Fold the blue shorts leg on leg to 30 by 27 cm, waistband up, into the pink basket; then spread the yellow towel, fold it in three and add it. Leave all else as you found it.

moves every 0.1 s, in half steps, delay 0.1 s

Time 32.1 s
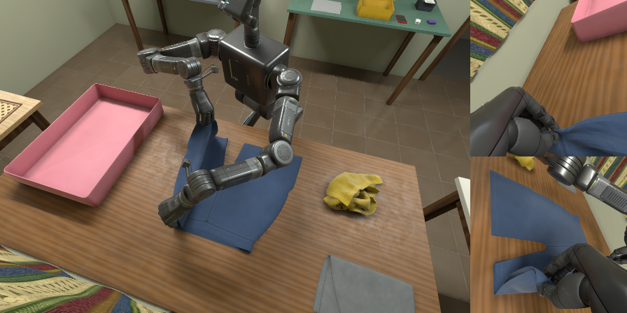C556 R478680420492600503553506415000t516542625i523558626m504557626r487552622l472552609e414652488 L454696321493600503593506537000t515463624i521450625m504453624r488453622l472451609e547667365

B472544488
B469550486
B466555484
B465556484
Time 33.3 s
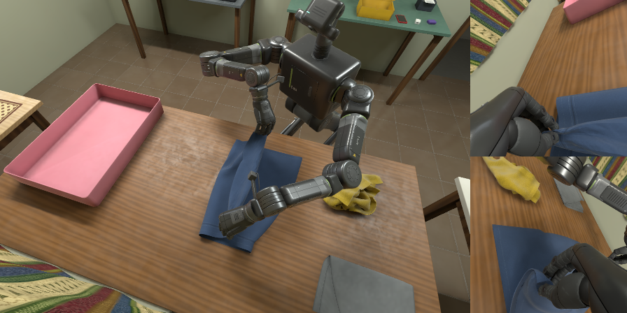C556 R537679408492600504543507410000t516542625i523558626m504557626r487552622l472552609e480653484 L501696312492600504596506527000t515463624i521450625m504453624r488453622l472451609e597667346

hold
hold
hold
hold
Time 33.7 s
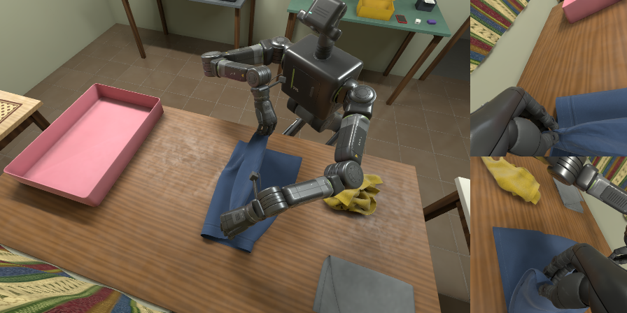C556 R537680408493600504542507410000t516542625i523558626m504557626r487552622l472552609e480653483 L501696312493600504596506526000t515463624i521450625m504453624r488453622l472451609e598667345

hold
hold
hold
hold
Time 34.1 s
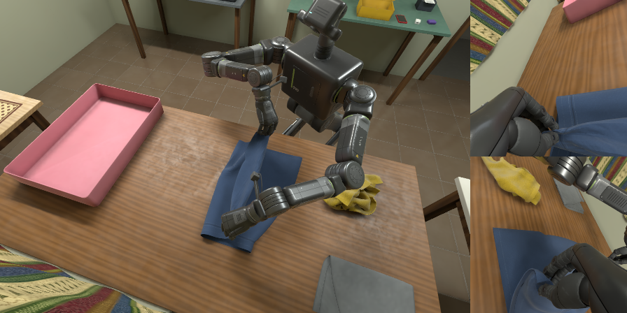C556 R538679407492600504543507410000t516542625i523558626m504557626r487552622l472552609e481652483 L502696311493600504596506527000t515463624i521450625m504453624r488453622l472451609e598667345

hold
hold
hold
R504498501502494501500 L503498503500504503500
R506500499503488503500 L503498503501508506500
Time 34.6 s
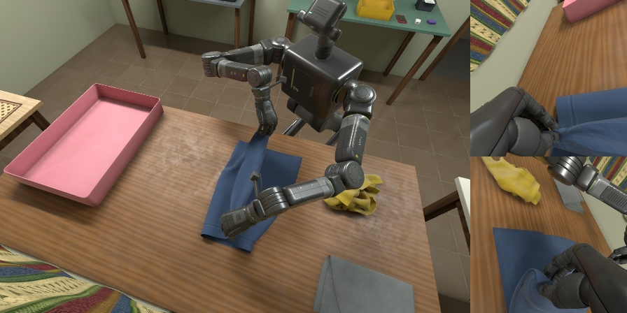C556 R538679408492600504543507410000t516542625i523558626m504557626r487552622l472552609e481653483 L502696312492600504596507526000t515463624i521450625m504453624r488453622l472451609e598667345

R508500499505484504500 L504498501499510507500
R510500498505484507500 L503498500498510509500
R512500497505480507500 L504498501500512510500
R512502497507478508500 L504498501501514511500
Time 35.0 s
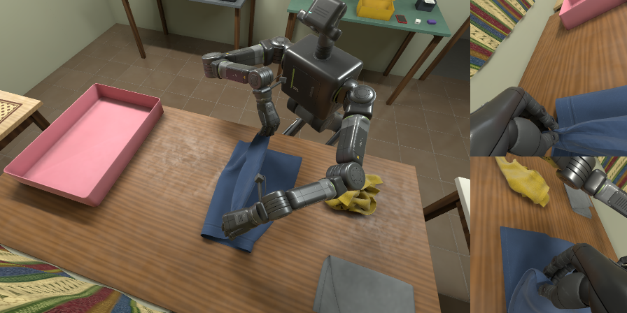C556 R539680407488599506553512416000t516542625i523558626m504557626r487552622l472552609e482652479 L502696311487599505597512519000t515463624i521450626m504453624r488453622l472451609e600669345

R512502497508476506500 L506498499501516511500
R514502496508476506500 L506500499500518513500
R515502497509474508500 L507500498500518513500
R515502497508472509500 L507500498500518513500
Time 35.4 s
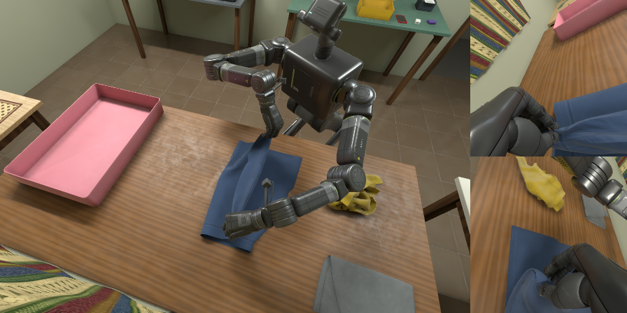C556 R542681406482598509565519427000t516542625i523558626m504556626r487552622l472552609e484651473 L503697311479598507598520508000t515463624i521450626m504453624r488453622l472451609e602671345

R517502495508470509500 L506500499500518513500
R517504495509470508500 L507500501500520516500
R517504495509470508500 L507498501500520516500
R517504495511470509500 L507498498500520516500
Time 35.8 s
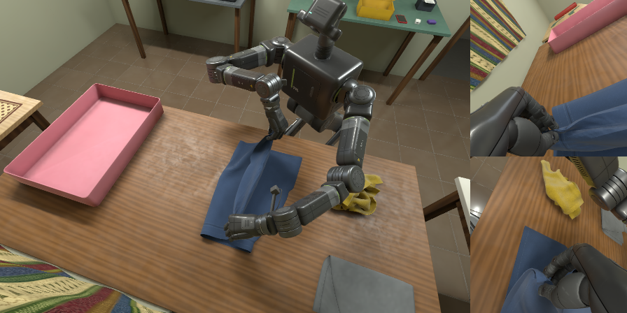C556 R544682404474596511577527443000t517542625i523558626m504556626r487551622l472552609e488650467 L504697310471595510595529495000t515462624i522450626m504453624r488453622l472451609e602673346

R517502495510470510500 L506500499500520516500
R517502498508470509500 L506500499500520516500
R517502498508470509500 L506500499500518513500
R515502497509472508500 L506498499500518513500
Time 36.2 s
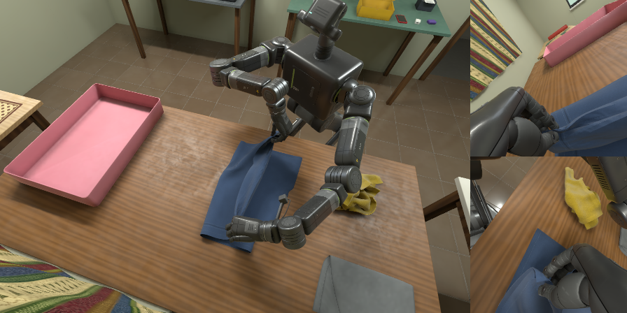C556 R547683403466594510585535461000t517542625i523558626m504556626r487551622l472552609e492648460 L505697309464592515591539483000t515462624i522450626m504453624r488453622l472451609e600674347

R515502497509472508500 L504498501500518513500
R515504497508474506500 L506500499500518513500
R514502498507476508500e523486475 L506500499500516513500
R514502498507476508500e520476478 L506498499498516512500
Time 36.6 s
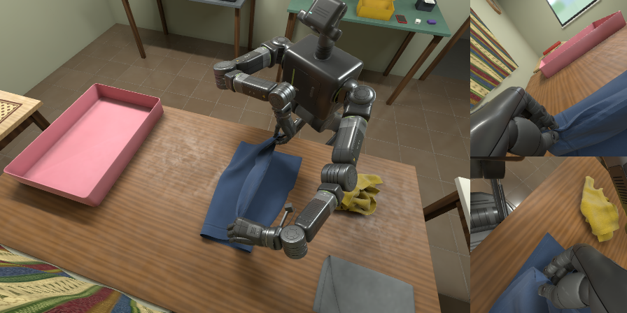C556 R550684402460591509589541479000t517542625i523558626m504556626r487551622l472552609e497647455 L505698309458588520584546473000t515462624i522449626m504453624r488453622l472451609e595671348

R511500499507478508500e518472481 L506498499500514510500
R511502499506480505500e517474483 L503498503501512508500e453448511
R508500499506484505500e516476487 L502498504501508506500e456444513
R507500501505486504500 L503494505e464450512
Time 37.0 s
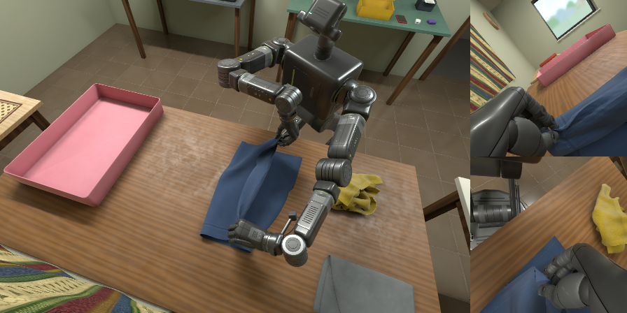C556 R552684401455589507589546493000t517542625i523558626m504556626r487551622l472552609e500641451 L505698308454586524579552467000t515462624i522449626m504453624r488453622l472451609e587663349

R506500502 L505496507499502502500e480472509
Re505494497
hold
hold
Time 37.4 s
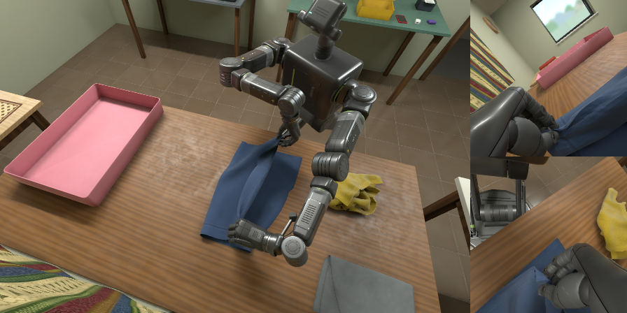C556 R552685401454588507588547497000t517542625i523558626m504556626r487551622l472552609e501640450 L505698309454585524578552466000t515462624i522449626m504453624r488453622l472451609e585659350

hold
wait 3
R507502501e505494497 L506498502e508508499
R516508500500498500500e511488493 L508500499498498499500e518520494
R522512498e515480491 L512504497e522526495
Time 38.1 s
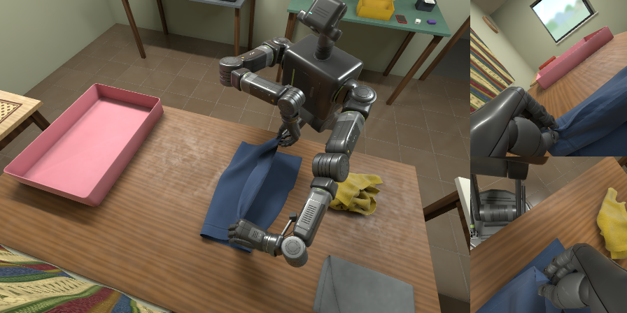C556 R553685400454588507589546497000t517542625i523558626m504556626r487551622l472552609e502639450 L506698308454585524578552466000t515462624i522449626m504453624r488453622l472451609e587661349

R527514496e516478490 L514504496499496502500e521522493
R527518496e517488488 L514506496499496502500e517518495
R529522495497500500500 L514506496499496502500
R529526495 L514510496500496500500
